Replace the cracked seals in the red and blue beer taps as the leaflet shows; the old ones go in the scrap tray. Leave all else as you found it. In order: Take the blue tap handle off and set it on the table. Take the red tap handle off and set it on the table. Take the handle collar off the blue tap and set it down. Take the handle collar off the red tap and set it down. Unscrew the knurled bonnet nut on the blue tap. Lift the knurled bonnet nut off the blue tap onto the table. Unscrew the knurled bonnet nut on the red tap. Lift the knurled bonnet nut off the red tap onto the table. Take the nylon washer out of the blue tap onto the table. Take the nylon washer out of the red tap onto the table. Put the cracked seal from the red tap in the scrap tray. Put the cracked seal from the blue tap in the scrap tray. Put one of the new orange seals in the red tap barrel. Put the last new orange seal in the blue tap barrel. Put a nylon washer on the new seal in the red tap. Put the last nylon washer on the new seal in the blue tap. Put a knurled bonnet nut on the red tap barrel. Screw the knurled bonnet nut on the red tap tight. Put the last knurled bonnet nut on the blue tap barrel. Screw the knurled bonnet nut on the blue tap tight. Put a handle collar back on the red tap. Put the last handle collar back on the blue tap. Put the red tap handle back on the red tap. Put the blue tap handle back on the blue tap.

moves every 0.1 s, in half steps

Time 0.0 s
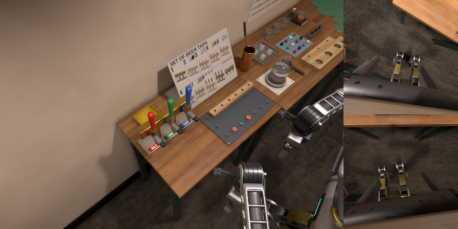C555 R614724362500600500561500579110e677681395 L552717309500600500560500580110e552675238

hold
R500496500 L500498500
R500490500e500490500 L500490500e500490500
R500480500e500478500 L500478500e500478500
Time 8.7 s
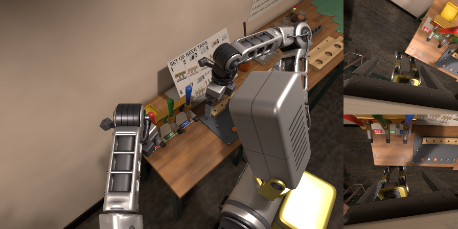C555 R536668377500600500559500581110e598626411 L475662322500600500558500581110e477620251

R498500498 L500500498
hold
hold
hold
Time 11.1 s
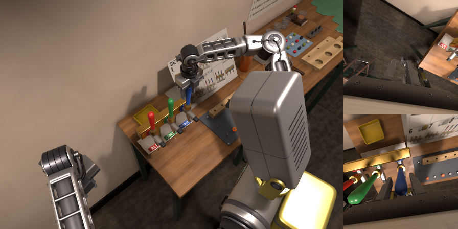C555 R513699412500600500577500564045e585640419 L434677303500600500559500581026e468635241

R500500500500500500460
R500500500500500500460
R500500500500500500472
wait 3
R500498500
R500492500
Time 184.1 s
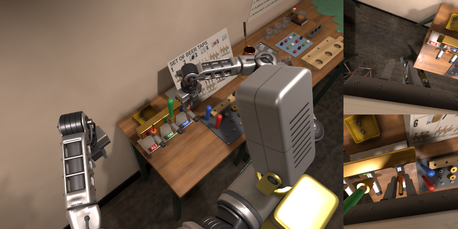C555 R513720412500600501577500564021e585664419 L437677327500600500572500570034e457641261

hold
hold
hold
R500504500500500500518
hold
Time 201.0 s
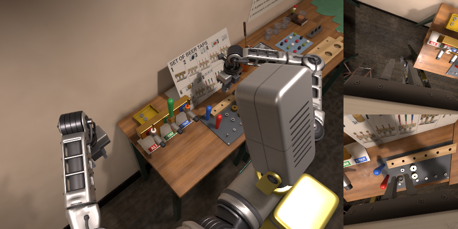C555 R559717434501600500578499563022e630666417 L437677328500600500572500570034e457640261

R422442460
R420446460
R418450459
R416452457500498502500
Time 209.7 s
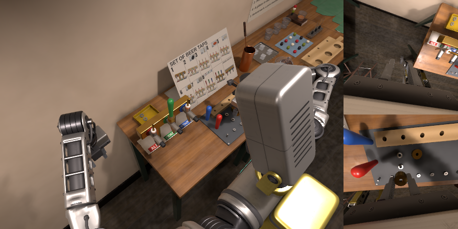C555 R576741418500600500567500574031e644671410 L437677328500600500572500570034e457640261

R425442440500478500500e431482535
R421444442498478500500
R418446445498480500500
R416448447500480500500
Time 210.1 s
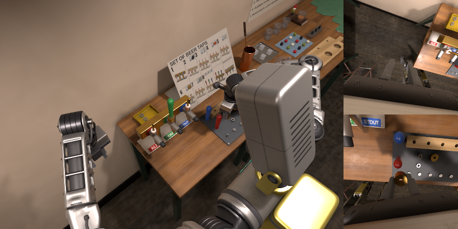C555 R559728405501600500554500584031e627667418 L437677328500600500572500570034e457640261

R413448449500480502500
R411448452500478502500
R410450456500478500500e392466502
R408452458500480500500
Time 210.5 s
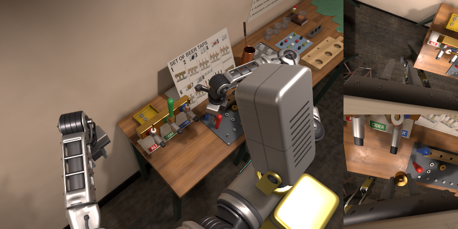C555 R537716394500600500538499592031e604661421 L437677328500600500572500570034e457640261

R405454461500480500500
R405454463500480502500
R402454467500480502500
R400456471500478502500
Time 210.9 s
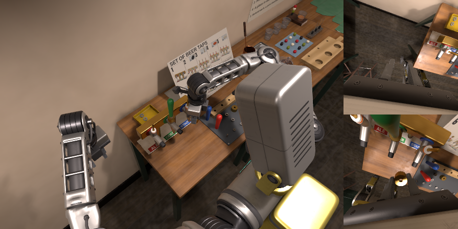C555 R517706386500600500524500597031e582655416 L437677328500600500572500570034e457640261

R397460474500478500500
R396462478500480500500
R395466484500480502500
R393472488500480502500
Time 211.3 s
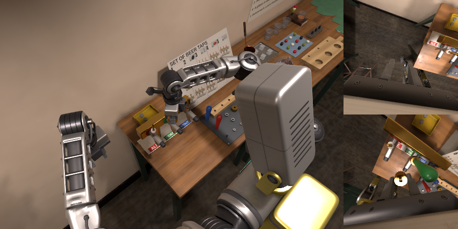C555 R494698381501600500509500600031e561652405 L437677328500600500572500570034e457640261

R400486493502480502500
R413502497502484502500
R441518502502488502500
R471532505
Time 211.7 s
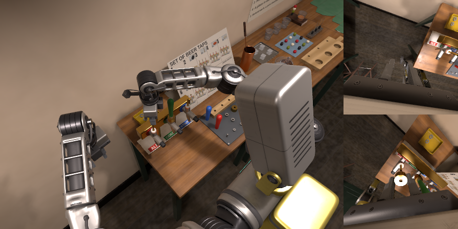C555 R476697379500600500496500600031e547653391 L437677328500600500572500570034e457640261

R491530505500496500500
R499516504500498500500
hold
R500500500
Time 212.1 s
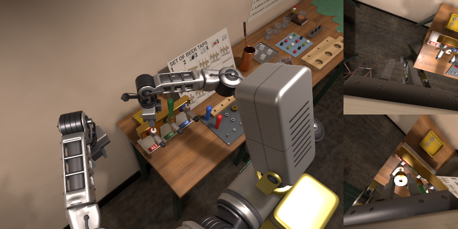C555 R475701380500600500495500600031e546655391 L437677328500600500572500570034e457640261

hold
R500500500
R502502500
R502506500
R502512500
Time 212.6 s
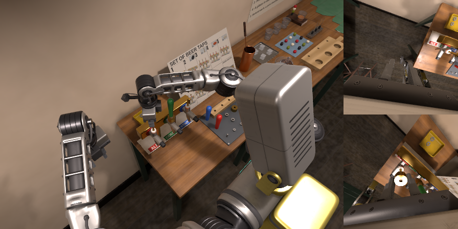C555 R475702380500600500495500600031e546655391 L437677328500600500572500570034e457640261

R500522500
R500532500
R500540500
R500546500
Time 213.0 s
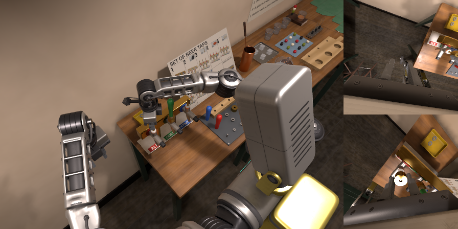C555 R475707380500600500494500600031e546659392 L437677328500600500572500570034e457640261

R500546500
R500540500
R500532500
R500524500
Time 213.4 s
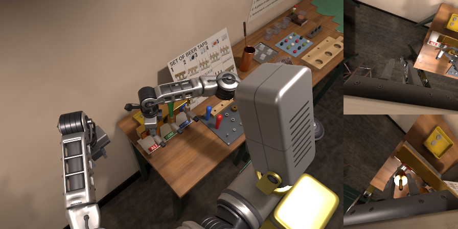C555 R475717380500600500495500600031e546663393 L437677328500600500572500570034e457640261

R500516500500510500500
R500508500500524500500
R500508500500552500500
R500508500500584500500e500496500
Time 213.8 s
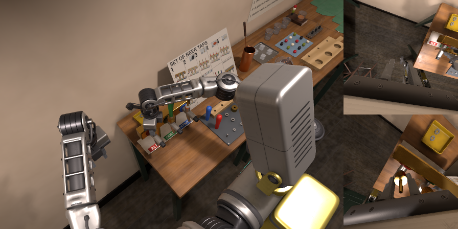C555 R475718380500600500514500599031e546664393 L437677328500600500572500570034e457640261

R500508500500604500500e502492500
R500508500500610500500
R500508500498612500500
R498508500498612500500
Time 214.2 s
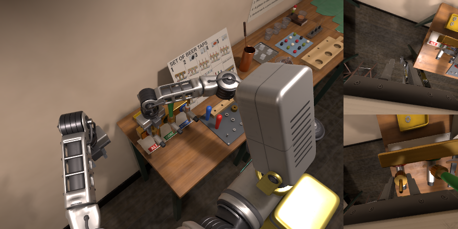C555 R475718380500600500580500560031e546662393 L437677328500600500572500570034e457640261

R498508500500612500500
R498508500500614500500
R498508498500614500500
R498506498500612500500
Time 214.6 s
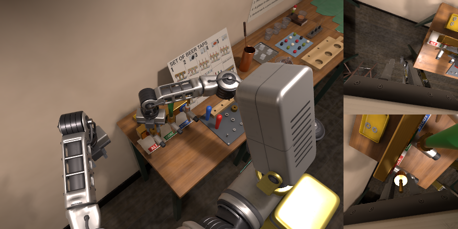C555 R475718380500600500598500482031e546661393 L437677328500600500572500570034e457640261

R498506500500612500500
R498506500500612500500
R498506500500612500500
R498506500500612502500
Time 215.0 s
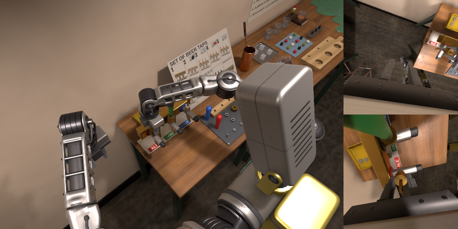C555 R476719380500600500554500416031e546661393 L437677327500600500572500570034e457640261

R496506499500612502500
R496506499500612500500
R496506499500612500500e497490493
R496506499500614500500
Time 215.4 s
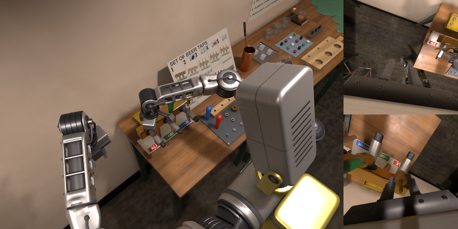C555 R476719380500600500476500403031e546659392 L437677328500600500572500570034e457640261

R498506500500614500500
R498506500500612500500
R498506502500612500500
R498506502500612500500
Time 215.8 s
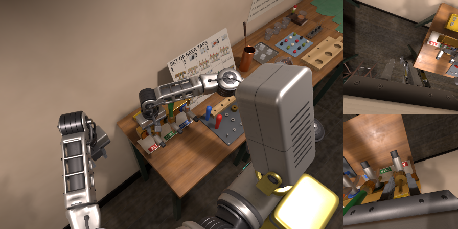C555 R475719380500600500412500452031e546657392 L437677327500600500572500570034e457640261

R498506502500598500500
R498506502500570500500
R498506502500540500500
hold
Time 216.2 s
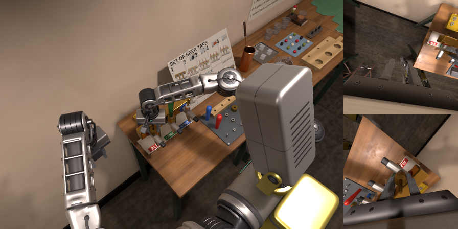C555 R475719380500600500400500503031e546656391 L437677327500600500572500570034e457640261

hold
R498506502500502500500
hold
hold
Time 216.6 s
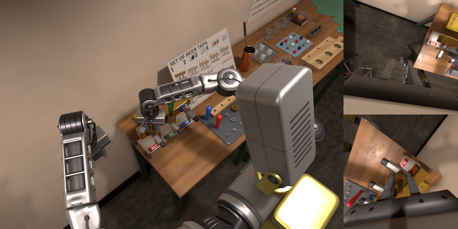C555 R475719380500600500400500505031e546656391 L437677327500600500572500570034e457640261

R498508502500500500510
hold
hold
hold
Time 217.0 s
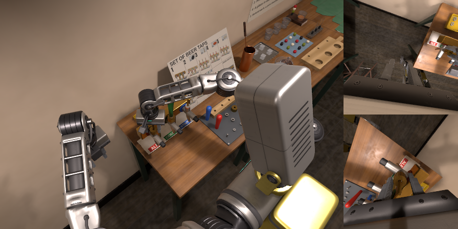C555 R475720380500600500400500505041e546657391 L437677328500600500572500570034e457640261

R502498498500492500500
R500496500500476500500
R500496502500448500500
R500498500500416500500
